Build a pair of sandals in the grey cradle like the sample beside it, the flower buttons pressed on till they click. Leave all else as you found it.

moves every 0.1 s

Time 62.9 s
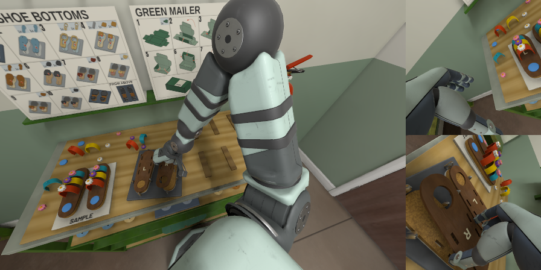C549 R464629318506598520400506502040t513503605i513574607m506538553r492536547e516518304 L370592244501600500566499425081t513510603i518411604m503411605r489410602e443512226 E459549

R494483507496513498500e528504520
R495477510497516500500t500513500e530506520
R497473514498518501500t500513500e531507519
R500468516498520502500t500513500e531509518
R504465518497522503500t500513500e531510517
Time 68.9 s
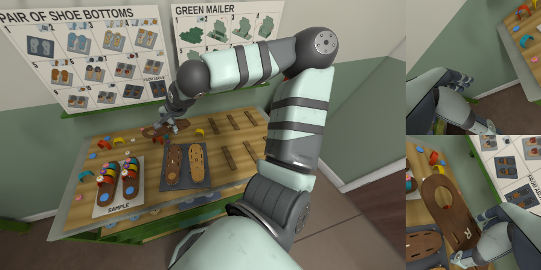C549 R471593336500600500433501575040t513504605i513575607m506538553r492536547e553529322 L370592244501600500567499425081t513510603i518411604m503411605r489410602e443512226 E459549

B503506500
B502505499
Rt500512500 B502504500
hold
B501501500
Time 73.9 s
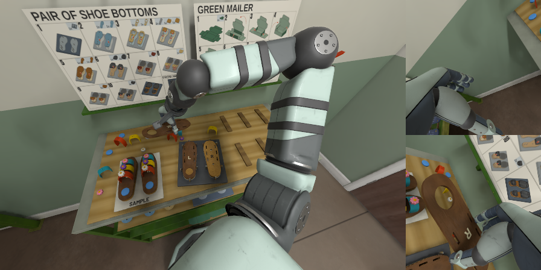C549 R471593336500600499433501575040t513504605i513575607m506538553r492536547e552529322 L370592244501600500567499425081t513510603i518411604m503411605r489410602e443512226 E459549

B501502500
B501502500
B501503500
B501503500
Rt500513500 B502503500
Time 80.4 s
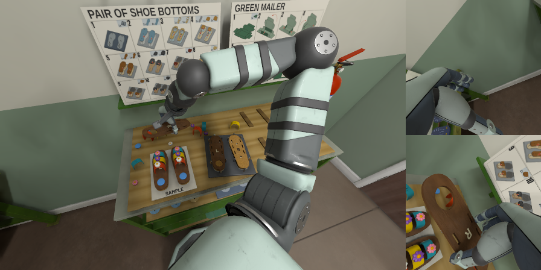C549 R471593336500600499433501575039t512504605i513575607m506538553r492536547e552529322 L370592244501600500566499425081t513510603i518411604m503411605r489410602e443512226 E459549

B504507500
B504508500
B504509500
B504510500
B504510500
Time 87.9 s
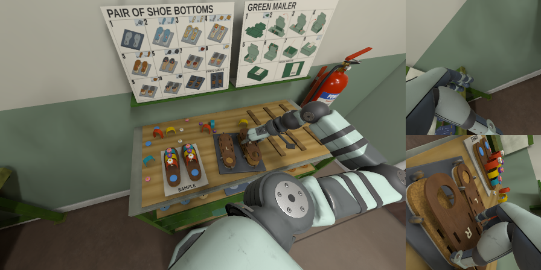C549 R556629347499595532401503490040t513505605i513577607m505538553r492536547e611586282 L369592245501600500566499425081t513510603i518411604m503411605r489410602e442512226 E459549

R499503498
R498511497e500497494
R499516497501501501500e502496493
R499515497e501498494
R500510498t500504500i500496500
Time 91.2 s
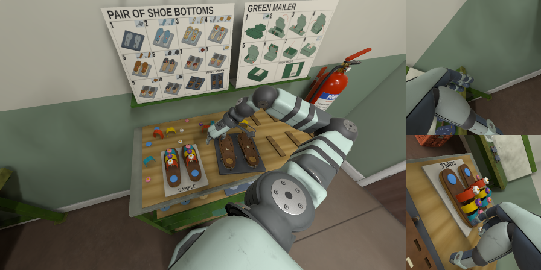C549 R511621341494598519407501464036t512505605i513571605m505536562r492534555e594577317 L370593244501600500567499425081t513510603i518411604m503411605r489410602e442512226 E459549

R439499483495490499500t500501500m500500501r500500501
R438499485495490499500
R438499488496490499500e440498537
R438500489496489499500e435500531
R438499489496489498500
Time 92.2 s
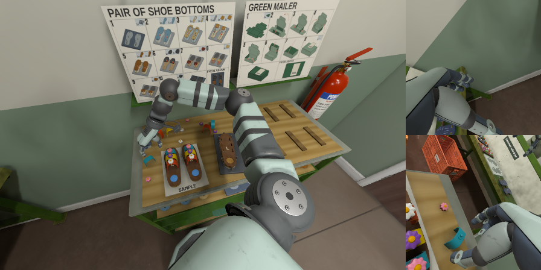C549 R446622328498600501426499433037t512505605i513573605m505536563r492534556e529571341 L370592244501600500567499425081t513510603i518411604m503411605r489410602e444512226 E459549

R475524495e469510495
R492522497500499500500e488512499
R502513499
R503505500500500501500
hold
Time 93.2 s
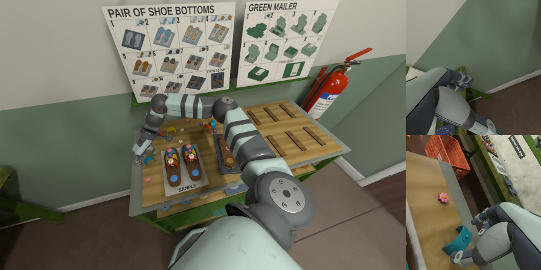C549 R439636327498600500428499431037t512505605i513573605m505536563r492534556e521578340 L370592244501600500566499425081t513510603i518411604m503411605r489410602e443512226 E459549

R501510499
R501503499
hold
Ri500498500
Rt500503500i500495500
Ri500495500
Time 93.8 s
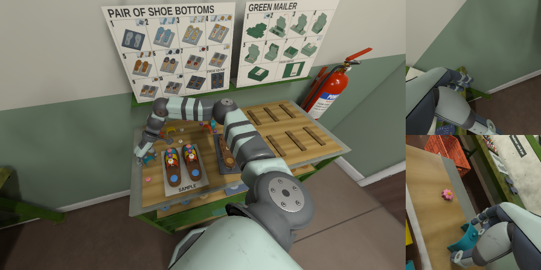C549 R439638327498600500427499431036t512505605i513572605m505536563r492534556e521580340 L370592244501600500567499425081t513510603i518411604m503411605r489410602e443512226 E459549

Rt500503500i500495500
Rt500503500i500495500
Rt500503500i500495500
Rt500503500i500495500
Rt500499500i500498500
Rt500505499i500495499m500500499r500500499
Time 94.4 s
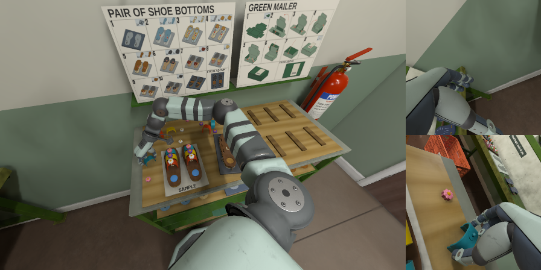C549 R439638327498600500427499431029t512509605i513564605m505536563r492534556e521580340 L370592244501600500567499425081t513510603i518411604m503411605r489410602e443512226 E459549

Rt501513498i501489498m500500497r500500497
Rt501519497i501484496
Rt501517498m500500497
Rt501518497i502482496m500500497r500500498
Rr500500498
Rt501519497m500500497r500500498
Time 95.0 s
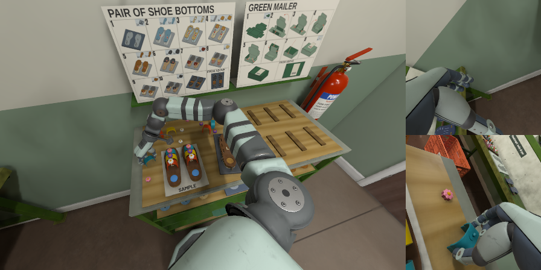C549 R439638327498600500427499431026t513511604i512563605m505537558r492534552e521580340 L370592244501600500567499425081t513510603i518411604m503411605r489410602e443512226 E459549

Rr500500498
hold
Rm500500498r500500498
R501500500
Rm500500498r500501498
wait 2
R501494499m500501499r500501499
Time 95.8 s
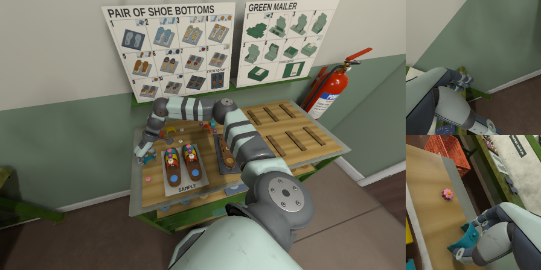C549 R439639327498600500427499431026t513511604i512563605m505537554r492535548e521580340 L370592244501600500567499425081t513510603i518411604m503411605r489410602e443512226 E459549

R501486499
R501475499500501500500
R504466500500502500500
R515459504500505500500e515483502
R529460508500509500500e530488504
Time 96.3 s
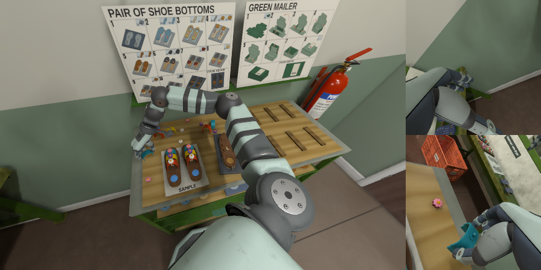C549 R442625328498600500425499434027t513511604i512563605m505538553r492536547e525573341 L370592244501600500566499425081t513510603i518411604m503411605r489410602e444512226 E459549

R544473513500511500500e544496504
R554488516500511500500
R559497518500512500500
R559500518500512500500
R558500517499512500500
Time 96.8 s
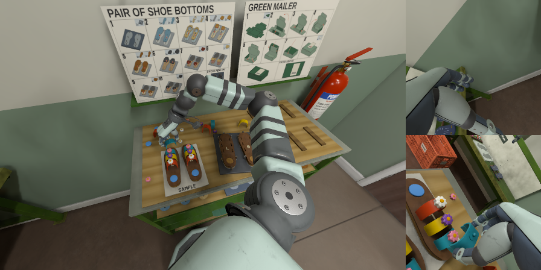C549 R469618337498600501413499452027t513511604i512563605m505538553r492536547e554573340 L370592244501600500566499425081t513510603i518411604m503411605r489410602e443512226 E459549

R558499517499512499500
R558499518500512499500
R558499518500511500500
R558500517500511500500
R558500517500512499500
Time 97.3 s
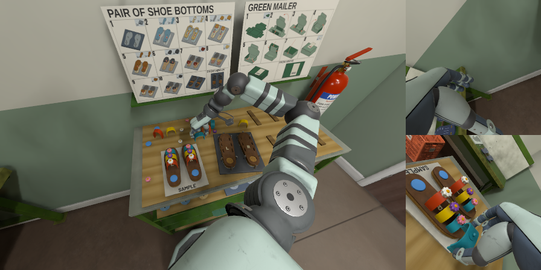C549 R499618347498600501404498472027t513511604i512563605m505538553r492536547e581575329 L370592244501600500566499425081t513510603i518411604m503411605r489410602e443512226 E459549

R558500517500512499500
R556502517500511500500t500518497m500500499r500501499
R548511515500509500500
R538520511500507499500
R521523506
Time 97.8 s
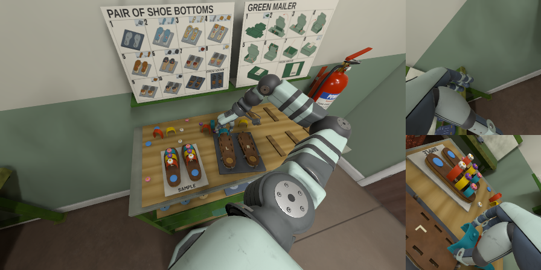C549 R526623356498600500401498490027t512511604i513563605m505538552r492537547e595578316 L370592244501600500566499425081t513510603i518411604m503411605r489410602e442512226 E459549

R507520501
R499512499501500500500
hold
hold
hold
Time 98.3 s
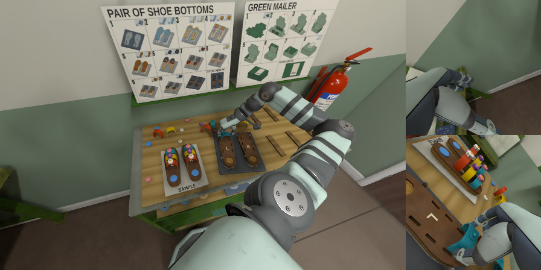C549 R528629357499600501400499491027t512511604i513563605m505538552r492537547e596579315 L370592244501600500567499425081t513510603i518411604m503411605r489410602e442512226 E459549

hold
hold
hold
R498499498
hold
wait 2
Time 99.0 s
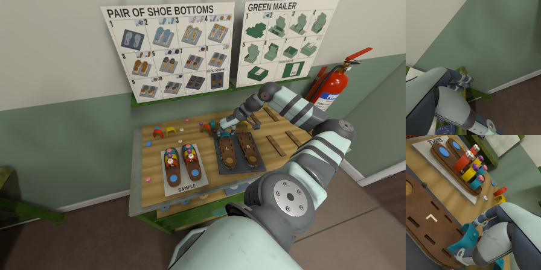C549 R527629357499600501400499490027t512511604i513563605m505538552r492537547e596579315 L370592244501600500566499425081t513510603i518411604m503411605r489410602e442512226 E459549

R502501499500501500500e501497498
R503502499499502500500
R502503498
R501502499
R501504499
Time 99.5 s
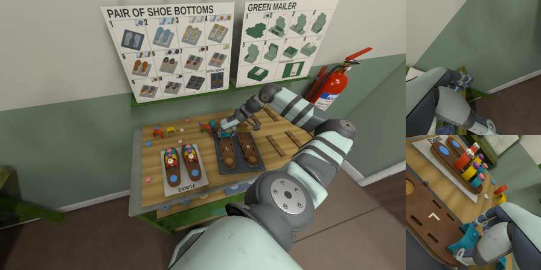C549 R528630357499600500400499492027t512511604i513563605m505538552r492537547e597578314 L370592244501600500567499425081t513510603i518411604m503411605r489410602e442512226 E459549

R500506498
R500507498
R500507498t502518497
R501507498
R502508498
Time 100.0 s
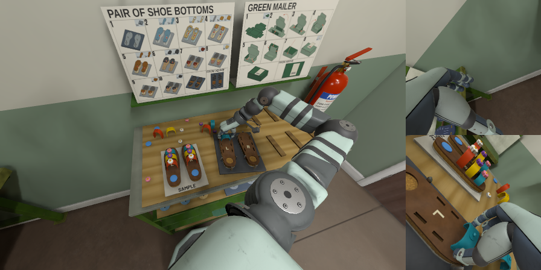C549 R528633357498600500400498492027t512511604i512563605m505538552r492537547e597579314 L370592244501600500567499425081t513510603i518411604m503411605r489410602e442512226 E459549

hold
hold
hold
R501500499t501509499i501491499
R500497499t499500500i500499500
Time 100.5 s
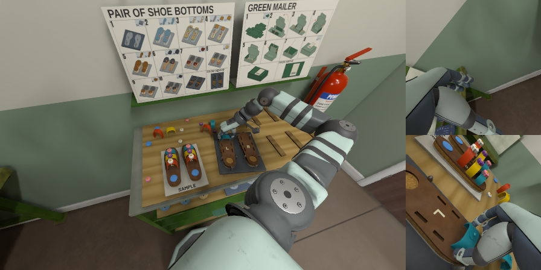C549 R528634357499600500400499492027t512511604i512564605m505538552r492537547e597579314 L370592245501600500567499425081t513510603i518411604m503411605r489410602e442512227 E459549

R500497499t500499500i500501500
Rt500499500
Rt500499500
Rt500499500i500501500
Rt500495500i500505500m500500501
Rt500495500i500509500m500499505r500499504
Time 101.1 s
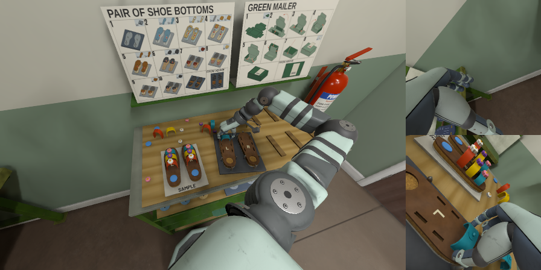C549 R528633357499600500400499492033t512507604i512568605m505538553r492537547e597579314 L370592244501600500567499425081t513510603i518411604m503411605r489410602e442512226 E459549

Rt501496500i500507500m500498506
Rt501499500i500503500m500499506r500499504
Rm500500505r500499504
R500495499m500501504r500499504
R499491500r500499504
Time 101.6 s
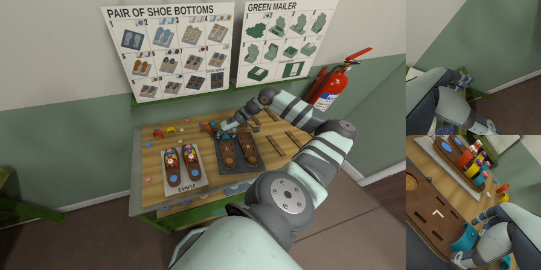C549 R528632357499600500400499492037t513505604i512573605m505536561r492535553e597579314 L370592244501600500567499425081t513510603i518411604m503411605r489410602e442512226 E459549

R497488505500504500500
R495489511500509500500
R494492515500517500500
R495495516500524500500
R495497515500527500500
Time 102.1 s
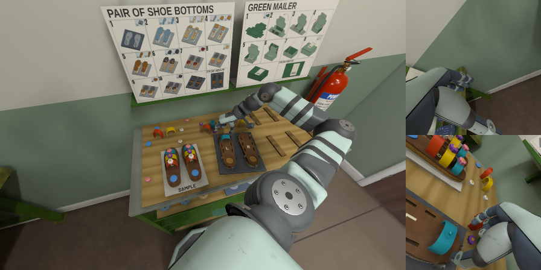C549 R526628364499600500402499520037t513505604i512573605m505537562r492534555e597579314 L370592244501600500566499425081t513510603i518411604m503411605r489410602e442512226 E459549

R495498514500528500500
R494499514500528500500
R494499515501528500500
R493499515501527500500
R494499515500527500500
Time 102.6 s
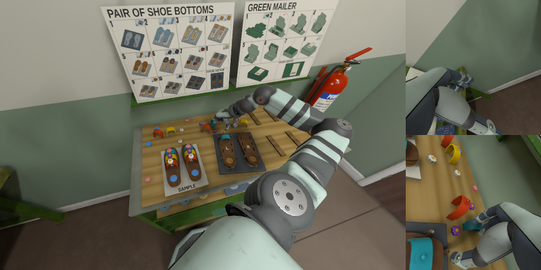C549 R522628372499600501424499565037t513505604i512573605m505537562r492534555e596579316 L370592244501600500567499425081t513510603i518411604m503411605r489410602e442512226 E459549

R494499515500528500500
R493499514500528499500
R491499513501527499500
R490499512501528500500
R489500511500528500500
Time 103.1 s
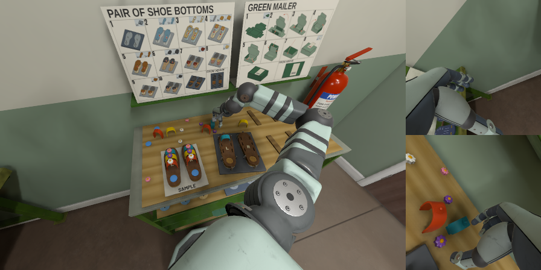C549 R518628380500600501466499594037t513505604i512573605m505537562r492534555e587577325 L370592244501600500567499425081t513510603i518411604m503411605r489410602e442512226 E459549

R489501512500527500500
R490503513501524500500
R493504514501520500500
R495505512500512499500
R497504510
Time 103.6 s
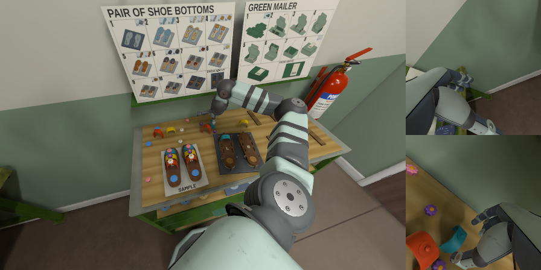C549 R514630387501600501499499600037t513505604i512573605m505537562r492534555e572575334 L370592244501600500567499425081t513510603i518411604m503411605r489410602e443512226 E459549

R499502505500501500500
hold
hold
hold
R500506498
R501513498e500499500
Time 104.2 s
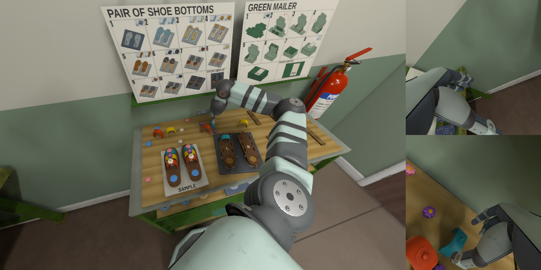C549 R514632389501600501500499600037t513505604i512573605m505537562r492534555e571575335 L370592244501600500567499425081t513510603i518411604m503411605r489410602e443512226 E459549

R501517498
R500515499
R500509498
R500503498
hold
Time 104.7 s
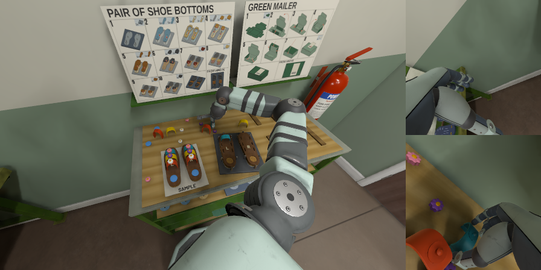C549 R514638388501600501500499600037t513505604i512573605m505537562r492534555e571575335 L370592244501600500566499425081t513510603i518411604m503411605r489410602e443512226 E459549

Rt500502500i500498500
Rt500505500i500495500
Ri500495500
Rt500505500i500495500
Rt500504500i500495500
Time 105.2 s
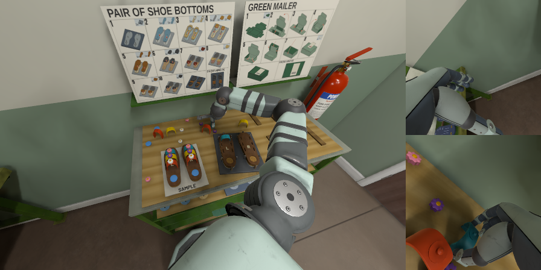C549 R514638388500600501500499600029t513510604i512567605m505537562r492534555e571576335 L370592244501600500566499425081t513510603i518411604m503411605r489410602e443512226 E459549

Rt500504500i500495500
Rt500499500i500498500
Rt500506500i501494500
Rt501513498i502488498m500500497r500500498
Rt501519497i502484497
Rr500500498
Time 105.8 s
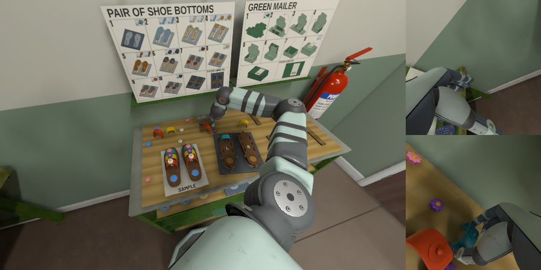C549 R514638388500600501500499600026t513512604i513564605m505537559r492534553e571576335 L370592244501600500566499425081t513510603i518411604m503411605r489410602e443512226 E459549

Rt501519497i501482496m500500497r500500498
Rr500500498
Ri502482496m500500497r500500498
Rm500500497r500500498
R500498499
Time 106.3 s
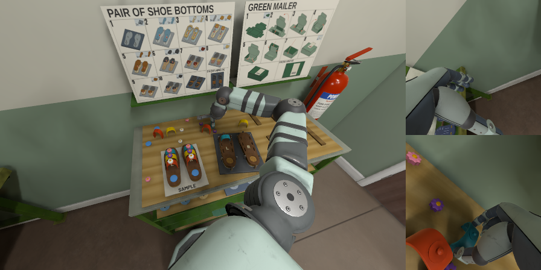C549 R514638388500600501500499600026t513512604i512564605m505537555r492534551e571576335 L370592244501600500567499425081t513510603i518411604m503411605r489410602e443512226 E459549

R500494499m500500498r500500498
R501488498
R504482495501496500500m500501498r500501498
R509478492500491500500
R515480488500483500500
